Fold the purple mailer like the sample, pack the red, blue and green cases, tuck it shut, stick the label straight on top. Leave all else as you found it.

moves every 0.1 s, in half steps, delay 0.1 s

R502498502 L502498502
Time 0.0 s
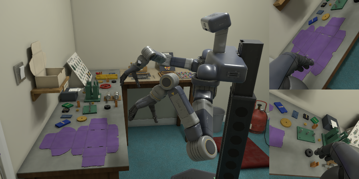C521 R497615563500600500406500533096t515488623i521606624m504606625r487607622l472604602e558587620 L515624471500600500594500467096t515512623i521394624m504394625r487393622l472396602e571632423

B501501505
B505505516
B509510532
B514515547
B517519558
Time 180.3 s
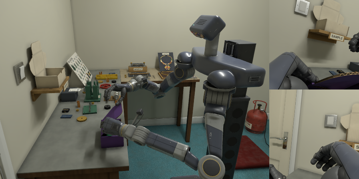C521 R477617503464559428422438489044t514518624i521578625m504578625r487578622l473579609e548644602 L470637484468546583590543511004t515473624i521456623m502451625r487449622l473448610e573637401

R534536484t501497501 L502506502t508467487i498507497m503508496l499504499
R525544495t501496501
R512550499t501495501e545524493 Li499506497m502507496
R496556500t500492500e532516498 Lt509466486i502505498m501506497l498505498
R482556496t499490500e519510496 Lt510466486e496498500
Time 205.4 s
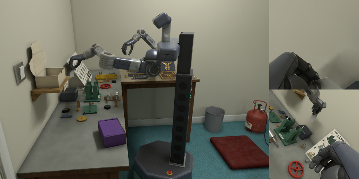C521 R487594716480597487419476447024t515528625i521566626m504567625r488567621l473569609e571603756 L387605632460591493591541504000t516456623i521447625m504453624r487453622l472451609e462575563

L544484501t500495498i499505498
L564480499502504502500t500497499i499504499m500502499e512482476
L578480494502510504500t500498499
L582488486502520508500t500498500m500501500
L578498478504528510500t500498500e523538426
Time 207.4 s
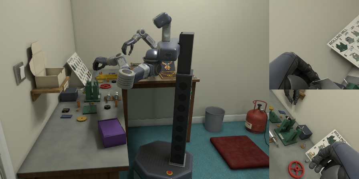C521 R487594716480597486419476446024t515528625i521566626m504567625r488567621l473569609e571603756 L435603621446579529569561462000t516459623i521448625m504454624r487453622l472451609e492590518

B490524528
B486534539
B482543548
B479550556
B476555562
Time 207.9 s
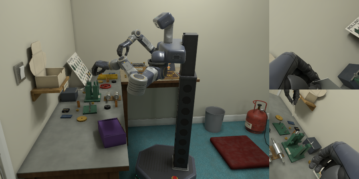C521 R477594680482597483429476434024t515528625i521566626m504567625r488567621l473569609e553603733 L441603578442579520575561474000t516459623i521448625m504454624r487453622l472451609e514590486

B474558567
B473560569
B473560570
B473559569
B475556566
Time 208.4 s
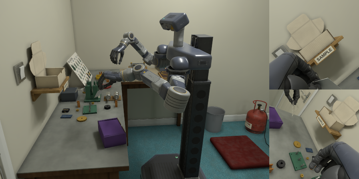C521 R473594620487597480448476418024t515528625i521566626m504567625r488567621l473569609e533603691 L464603512439579505579561494000t516459623i521448625m504454624r487453622l472451609e559590442

B477552560
B480546553
B483539544
B488530534
B492520523
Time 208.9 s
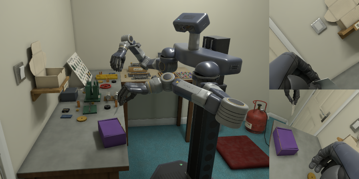C521 R481594576491597478464476410024t515528625i521566626m504567625r488567621l473569609e525603658 L492603469439579494578561509000t516459623i521448625m504454624r487453622l472451609e597590418

B496510512
hold
hold
hold
hold
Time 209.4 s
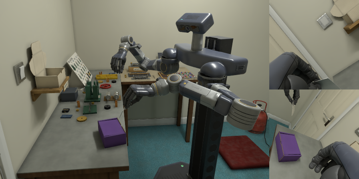C521 R481594573492597477466476409024t515528625i521566626m504567625r488567621l473569609e525603654 L495603466439579492578561510000t516459623i521448625m504454624r487453622l472451609e602590416

hold
hold
hold
hold
E497502
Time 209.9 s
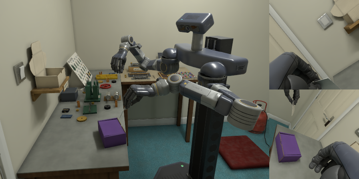C521 R481594573492597477466476409024t515528625i521566626m504567625r488567621l473569609e525603654 L495603466439579492578561510000t516459623i521448625m504454624r487453622l472451609e602590416

E481513
E459528
E445538
E451534
hold
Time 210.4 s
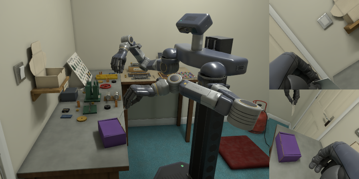C521 R481594573492597477466476409024t515528625i521566626m504567625r488567621l473569609e525603654 L495603466439579492578561510000t516459623i521448625m504454624r487453622l472451609e602590416

hold
hold
hold
hold
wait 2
R496510483502494501500i500499500m500499500r500499500l500499500 L496510516502494505500
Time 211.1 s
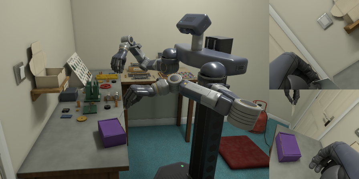C521 R481594573492597477466476409024t515528625i521566626m504567625r488567621l473569609e525603654 L495603466439579492578561510000t516459623i521448625m504454624r487453622l472451609e602590416

R486522464504488500500 L489522532502488512500t499497500
R475536443504484500500 L482534547504482517500
R470546430506480500500 L475540557505478521500e373574527
R470550424508476501500 L476542566506478524500e366570546
R470550424508476501500 L476540566506476524500e371568561
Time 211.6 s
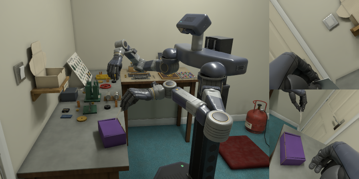C521 R474605557496598482482482403023t515528625i521565626m504566625r488566621l473568609e512604645 L489612478429569484565572525000t515459624i521448625m504454624r487453622l472451609e575607422

R470548424506476500500 L476540566506476524500e382566576
R470548424506476500500 L476540566505476526500e395560586
R468550423508476501500 L476542566505476526500e414564593
R469550421508476501500 L477544564504478523500e444578598
R471550422508476501500 L479550548504484517500e483584581
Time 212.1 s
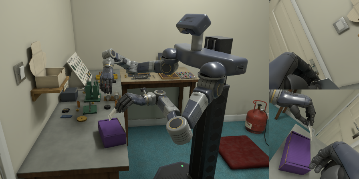C521 R465619536500599489505489401023t515528625i521565626m504566625r488566621l473568609e498604626 L482623496421553471540582541000t515459624i521448625m504454624r487453622l472451609e549626445

R471550422508476501500 L480554529502488512500e511578558
R471548422506476500500 L484548509502494507500e525558534
R473544427506478502500 L487536499e523532511
R479536444506484502500 L495518496
R487522463504488501500 L501506498
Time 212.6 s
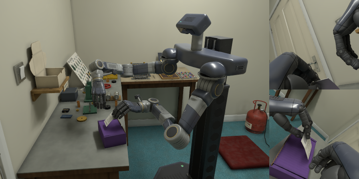C521 R457632517501600496525496403023t515528625i521565626m504566625r488566621l473568609e490603603 L477634499419549467533583544000t515459624i521448625m504454624r487453622l472451609e553639454

R494510483
R500502496
hold
hold
L501512498498502506500
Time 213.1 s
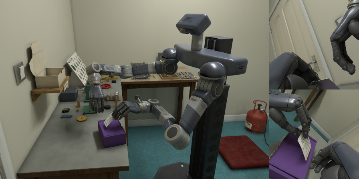C521 R456633515501600497528497404023t515528625i521565626m504566625r488566621l473568609e489603600 L477634499419549467533583544000t515459624i521448625m504454624r487453622l472451609e553639454

R504500495 L500524496496502509500
R511508478 L500530494496502509500
R521516459 L503528497496502509500
R528526440e498506463 L507526498499502508500
R532532429e499506454 L508524501500500506500
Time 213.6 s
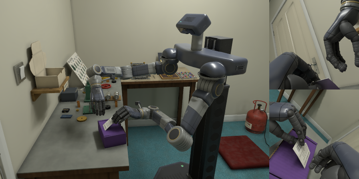C521 R459637507501600497528497404023t515528625i521565626m504566625r488566621l473568609e489604595 L477641498415541468527587541000t515459624i521448625m504454624r487453622l472451609e557641453

R529536438 L509522504498500506500
R525540454 L509520504e510514506
R518538471 L506512502499500502500e511512504
R511534483
R505528493
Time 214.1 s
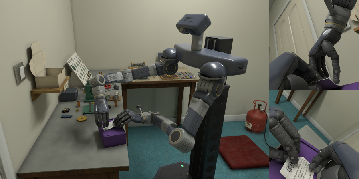C521 R465647495501600497528497404023t515528625i521565626m504566625r488566621l473568609e490608588 L478645498414539467524588540000t515459624i521448625m504454624r487453622l472451609e559643454

R502522501
Rt499501500
R502518501 Lt499496498i500505498
hold
hold
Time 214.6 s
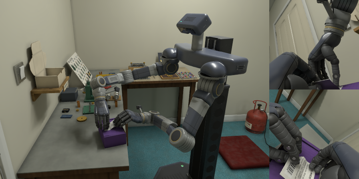C521 R465648495501600497528497404022t515528624i521565626m504565625r488566621l473568609e490609587 L479645499414539467524588540000t515459624i521448625m504454624r487453622l472451609e559643454

L501496498t499497499i500503499m500501500
Lt500499500i500501500
L501494498t500501500i500499500m500499500r500499500l500499500
L503494499t500502500i500497500m500497500r500497500l500497500
L502494501t500503500i500496500m500496500r500496500l500496500
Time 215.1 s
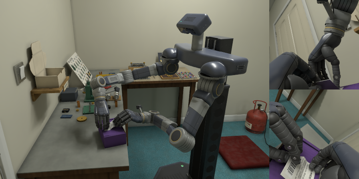C521 R465648495501600497528497404022t515528624i521565626m504565625r488566621l473568609e490609587 L479644498414539467524588540000t515462625i521448625m504453624r487452622l473450609e559643454

L502494501t500503500i500495500m500495500r500495500l500495500
L511496504t500508499i500492500m500487500r500486500l500488500
L521496506t500508499e516516504
Rm499500500 L529496509t501505499m500491501r500492500e523522507
L533490509t500501499r500497500l500496500e526522506
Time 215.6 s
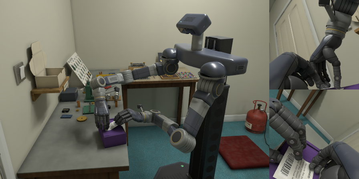C521 R465648495501600497528497404018t518532623i521565626m504565625r488566621l473568609e490609587 L481644499414539467524588540021t516475625i521438625m504439625r487437622l473437609e561645454

Rt496496501 L537476498t499498499i500499501e539522498
Rm500501500 L543460483e543514483
Rt496493502m501501500 L549448463t499496499e538494463
Rt496492502 L545442447t499497499e534476447
Rt496491502 L539444429t500497500e539462434
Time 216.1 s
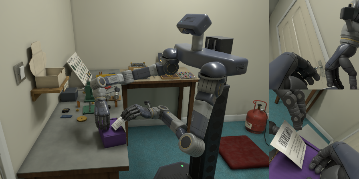C521 R465648494501600496528496404017t516533623i521565625m504566625r488566621l473568609e490609587 L493633492414539467524588540019t515472624i521437626m504438625r487437622l473434609e571646447

Rt496490502 L535448417e549450425
Rt496490502 L533450410e562442424
Rt496489502 L531450409t500499500e574434428
Rt496488502 L531450411e584428434
Rt496488502 L531452416e590424447
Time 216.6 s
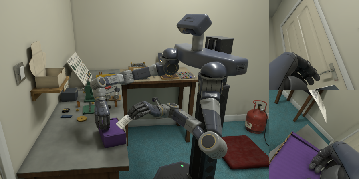C521 R465648494501600497528496404018t516532624i521565625m504566625r488566621l473568609e490609587 L501620471414539467524588540017t515470624i521437626m504438625r487436622l473434609e585633430

Rt496487502 L525462432t500500501e579436464
Rt496487502 L516474455e557456481
Rt496487502 L508486480e529478492
Rt496486502
Lt500501500
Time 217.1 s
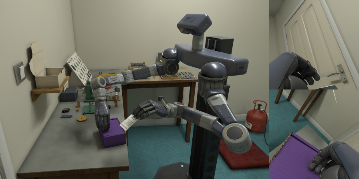C521 R466648494501600496528496404020t515531624i521565625m504566625r488566621l473568609e490609587 L506613457414539467524588540017t515470625i521437626m504438625r487436622l473434609e603618421

Rt496485502 L497500501
hold
Rt496484502
hold
hold
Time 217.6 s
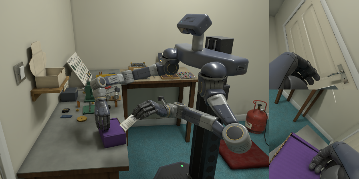C521 R466648494501600496528496404020t515530624i521565625m504566625r488566621l473568609e490609587 L506613457414539467524588540018t515471625i521437626m504438625r487436622l473434609e603618422

R497496507t495483502 Lt500499500i500506500m500504500r500505500l500504500
R497476507 L498500506m500505500
R492456520t498492501e495476513 L489504522501502498500t500498500i500503500m500502500r500506500l500505500
R486446540t503509499e494474526 L480508539501504498500t501494499i500501499r500505500l500505500
R477454564t504513499e497480542 L470514559503508497500t501493498i500501498l500504500
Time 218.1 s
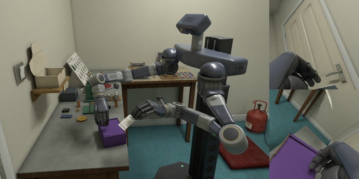C521 R463641498501600497528497404034t512517626i521565626m504566625r488566621l473568609e489605590 L503614461414540469526588540012t515468624i521442626m504441625r487443622l473440609e597621423

R469470578t503511498 L461520573505510493500t500493498i499503498m500501499r500504500l500505500
R471482568 L455522577505510493500t500496499i500502499l500503500
R480490546 L454522579505510493500e416538540
R490494524 L455522577505510493500i500500501e420530544
R499496508 L457522577505510493500t500501501e428526547
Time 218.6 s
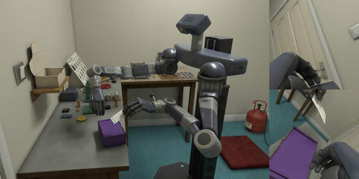C521 R457636513501600496528496404023t515528624i521565626m504566625r488566621l473568609e489604599 L491620482414546479535584542004t515462623i521445624m504442624r487447622l473445609e575632433

L457522576505510493500e434522547
L459524572504510495500i500501500l500501500e444518545
L461534556503510497500t500499500m500501501r500501500
L467542534503506497500i500501500l500501500
L477542515i500501500l500501500
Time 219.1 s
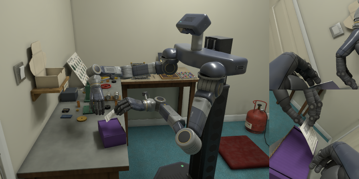C521 R457636513501600497528496404023t515528624i521565626m504566625r488566621l473568609e489604599 L479629498415551487542581542003t515462624i521445625m504442625r487448622l473446609e563637444

L487536501500502500500t500498500m500502500r500501500l500501500
L494520498i500501500l500501500
L501506498i500501500r500502500l500501500
Li500502500m500501500l500502500
hold
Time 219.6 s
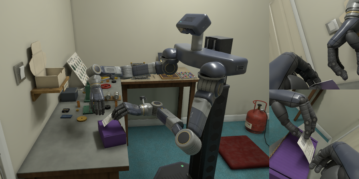C521 R457636513501600497528496404023t515528624i521565626m504566625r488566621l473568609e489604599 L477634499415551488543580541000t516460624i521447625m504444625r487450622l473447609e564638444

Rt501500500i500501500 Li500501500r500501500
Rt515505500i501513501m500505502r500501500 Lm500501500l500501500
Rt539524492i502536498m499522505r499512502l498504500 Lr500501500
Rt548542477i504556487m499554499r497543500l495515499
Rt534555462i505560473m500575479r496559490l490535491
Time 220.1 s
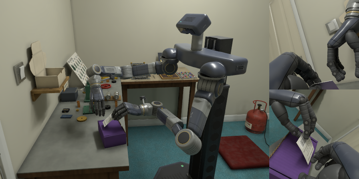C521 R457636513501600497528496404033t553549617i523601624m503592630r487583624l471574609e489604599 L477634498415551488543580541000t516461624i521447625m504445625r487451622l473449609e564638444

Rt503556456i503536480m501560473r496557478l490542482
Rt493535470i501516488l493532483
Rt489515489i500506494m501505495l499512492
Rt495500502i497493506m500491508r500506495l500506495
Rt496487510i491464523m499451522r501480512l500495503
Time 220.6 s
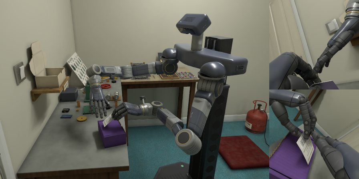C521 R457636513501600497528496404026t559602575i526638602m505647608r482640602l462616592e489604599 L477634498415551488543580541000t516461624i521447625m504445625r487451622l473449609e564638444

Rt489473513i491430526m500410501r504429514l505461512
Rt479460508i496421513m502412467r507405479l513428494
Rt468456496i499449502m502447452r506429453l514433466
Rt475468493i500478497r504472454l504464458
Rt486483497
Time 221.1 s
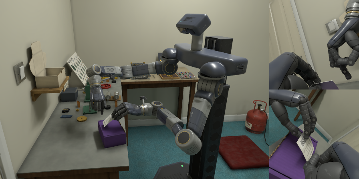C521 R457636513501600497528496404000t528550584i517555626m506544580r490540574l474538569e489604599 L477634498415551488543580541000t516461624i521447625m504445625r487451622l473449609e564638444

Rt496496498i500496499m500499494r500500492l504501492
Rt497498498i500497499l502501497 L503500499
R502500494494498493500t498498499i500497499 L501512496502498501500
R502502490486496486500t498498499i500497499l500500499 L503524497506496500500t500501500e502506505
R502504484480496479500 L504524500507496498500
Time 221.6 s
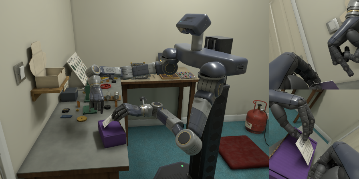C521 R457636512504600493529492404000t522545581i517549625m506543575r490540566l478539560e489604598 L477636498415551488542580543000t516461624i521447625m504445625r487451622l473449609e564639444

R503504482477496476500i500499500 L506520500505498493500
R504504480475494475500 L508516501504500489500
R504504478475494475500 L508512501506500485500
R504506480476494473500 L506512502507500483500
R504506480476494473500 L504514501505500483500
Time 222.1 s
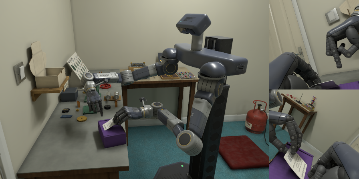C521 R458637505530591471528463412000t521544581i517548624m506543574r490540566l478539560e491612589 L479642498421561490550572548000t515462624i521448625m504445625r487451622l473449609e565641446

R508512473477496476500 L502510501505500481500
R512518468481496482500 L502508501507500481500
R518524466489498489500 L500506500507500481500
R522528466 L500506500505500481500
R523528468 L500504500505500483500e487492501
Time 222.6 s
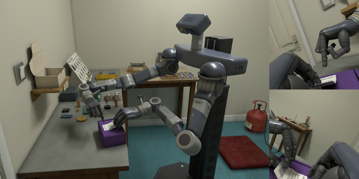C521 R462643496544581460524447418000t521544581i517547624m506543574r490540566l478539560e493616579 L479645498434575494562559552000t515462624i521448625m504445625r487451622l473449609e564642447

R519522473500500500500 L498502499505500487500
R511514487 L498500499503500493500
R505504498
R504498501
hold
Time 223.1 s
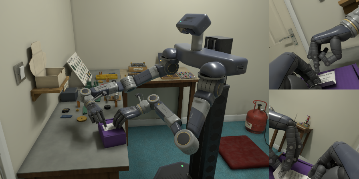C521 R464646492544581460524447418000t521544581i517547624m506543574r490540566l478539560e494618577 L479646498439579496566553553000t515462624i521448625m504445625r487451622l473449609e563640447

hold
hold
hold
hold
R504496501 L501500503
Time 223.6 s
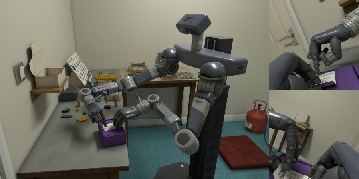C521 R464646492544581460524447418000t521544581i517547624m506543574r490540566l478539560e494618577 L479646498439579496566554553000t515462624i521448625m504445625r487451622l473449609e563640447

hold
hold
hold
L504498501500502500500
R504500501 L504498501500504500500
R507508498 L504498501500506500500
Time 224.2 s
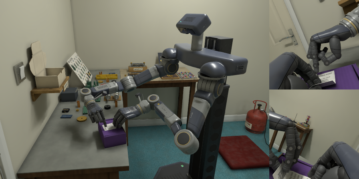C521 R464646492544581460524447418000t521544581i517547624m506543574r490540566l478539560e494618578 L479646498439579496566554552000t515461624i521448625m504445625r487451622l473449609e563640447

R510516495 L504500500
R509518495e500500494 L504500500500502500500
R504516500
R501510503
R503502503
